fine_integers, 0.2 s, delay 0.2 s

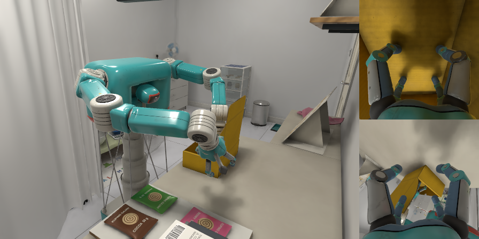R 602 -221 942, -2 64 -77, -100 -4 0, 90, tips 0 -51 123, 51 0 123, 0 52 123, -52 0 123. L 506 -4 814, 1 0 -100, 69 72 0, 89, tips 0 51 123, 52 0 122, 0 -51 122, -51 0 123. Base. Camera 857 -855 1327, -51 79 -34, 84 55 2
60242,-22102,94176,-18561,17859,6707,8961,0,-5121,12281,5128,0,12297,0,5180,12312,-5154,0,12315,50633,-351,81419,11660,29075,5,8870,0,5082,12318,5197,0,12185,0,-5128,12210,-5113,0,12270,0,0,0

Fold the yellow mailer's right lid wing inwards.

56492,-19762,94256,-18524,17912,6687,8941,0,-5117,12282,5081,0,12261,0,5148,12313,-5203,0,12320,50614,-244,80079,11488,29013,224,8883,0,5099,12317,5088,0,12399,0,-5128,12409,-5186,0,12353,3,0,0
